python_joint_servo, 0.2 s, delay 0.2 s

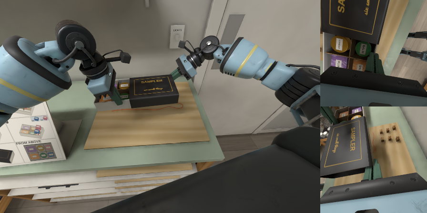R joints 99 50 -76 81 -56 64 -60, 588 -202 1053, 13 76 -64, 99 -15 2, 2. L joints 102 17 -65 92 -94 101 -27, 490 22 1078, 1 -21 -98, -99 15 -4, 2. Torso joints 462. Base. Head -18 47. Camera 154 -24 1379, 65 -21 -74, -31 -95 0
right.servo_j([1.730, 0.865, -1.332, 1.406, -0.981, 1.113, -1.050])
right.gripper.move(0.002)
left.servo_j([1.772, 0.305, -1.139, 1.603, -1.638, 1.761, -0.467])
left.gripper.move(0.002)
torso.move(0.462)
base.move(0.000, 0.000, 0.000)
head.move(-0.310, 0.825)

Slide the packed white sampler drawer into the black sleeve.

right.servo_j([1.748, 0.839, -1.363, 1.412, -0.983, 1.081, -1.026])
right.gripper.move(0.000)
left.servo_j([1.771, 0.308, -1.138, 1.610, -1.642, 1.757, -0.466])
left.gripper.move(0.000)
head.move(-0.313, 0.825)
